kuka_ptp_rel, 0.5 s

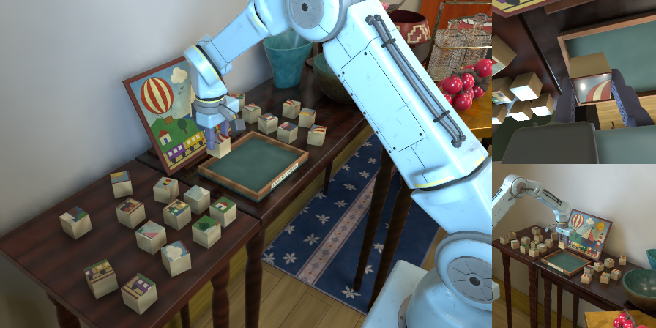R joints 9 43 -3 85 -14 61 -28, 630 -109 91, -1 -1 -100, -2 -100 1, 38. Torso joints 540. Base. Camera 104 513 595, 47 -68 -57, -82 -58 1

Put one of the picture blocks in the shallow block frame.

PTP_REL {A1 -0.25, A2 0.10, A3 -0.14, A4 -0.25, A5 0.01, A6 0.22, A7 0.53}
GRIP(28.6)
